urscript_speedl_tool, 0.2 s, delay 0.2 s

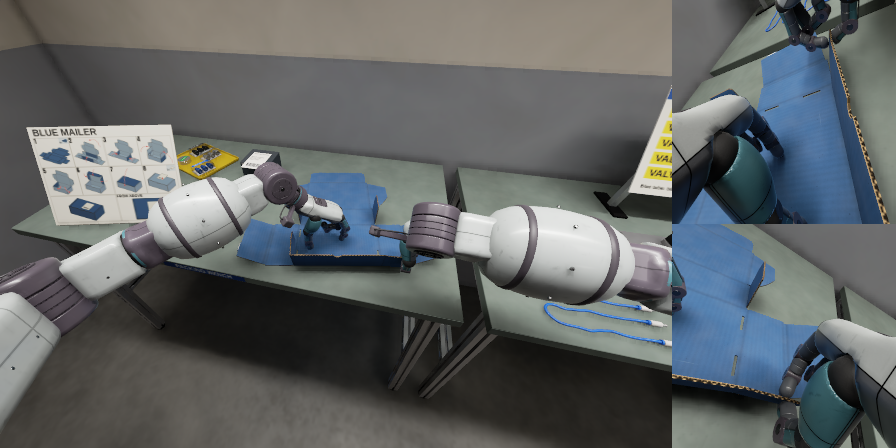R 185 540 411, -2 100 -4, 36 5 93, 0, tips 22 44 135, 29 66 135, 8 56 78. L -26 561 508, 0 100 1, -94 0 -35, 53, tips 21 -6 153, 23 -104 154, 9 -54 91. Base. Camera 584, 0 70 72, 100 0 0

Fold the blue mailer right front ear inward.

speedl(in_tool([0.019, -0.074, 0.006, 0.09, 0.06, 0.65]), a=5) # right
rq_move(255) # right
set_thumb([0.000, 0.000, 0.000]) # right
set_index([0.001, -0.005, -0.001]) # right
set_middle([0.000, 0.000, 0.000]) # right
speedl(in_tool([0.000, 0.000, 0.000, 0.00, 0.00, 0.00]), a=5) # left
rq_move(145) # left
set_thumb([0.000, 0.000, 0.000]) # left
set_index([0.000, 0.000, 0.000]) # left
set_middle([0.000, 0.000, 0.000]) # left
set_base([0.000, 0.000, 0.00])
